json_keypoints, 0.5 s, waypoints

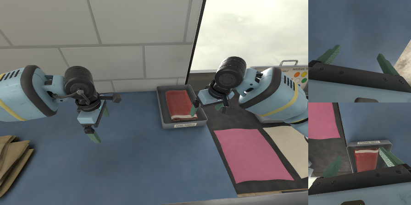R 495 -247 983, 17 0 -98, -18 98 -3, 110. L 452 177 972, 0 0 -100, -100 6 0, 110. Base. Head -4 45. Camera 160 -6 1382, 71 -5 -71, -7 -100 0
{"right": {"points": [474.2, -246.9, 1101.5, 506.9, -310.7, 985.5, 483.0, -183.4, 981.2]}, "left": {"points": [451.7, 177.6, 1092.0, 386.9, 181.6, 972.0, 516.5, 173.3, 971.9]}, "base": [0.0, 0.0, 0.000], "head": [-0.070, 0.785]}

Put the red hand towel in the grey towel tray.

{"done": true}
